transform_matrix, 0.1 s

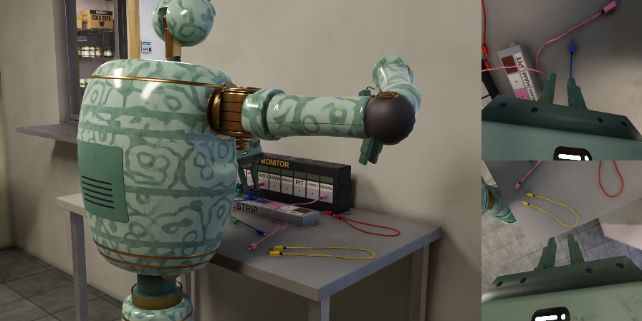R 371 -364 1085, 6 29 -96, 98 -22 -1, 23. L 390 35 946, 9 -25 -96, -87 46 -20, 23. Base. Camera -782 -1026 1311, 72 68 -18, 69 -73 0
right matrix: 0.211 0.976 0.058 0.371 0.932 -0.219 0.289 -0.364 0.294 -0.007 -0.956 1.085; gripper: 0.023
left matrix: -0.491 -0.866 0.094 0.390 -0.853 0.456 -0.253 0.035 0.177 -0.204 -0.963 0.946; gripper: 0.023
base: 0.000 0.000 0.000

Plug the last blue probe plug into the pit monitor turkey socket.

right matrix: 0.213 0.975 0.058 0.371 0.932 -0.221 0.288 -0.365 0.293 -0.008 -0.956 1.084
left matrix: -0.415 -0.910 -0.009 0.378 -0.853 0.392 -0.345 0.009 0.317 -0.135 -0.939 0.927
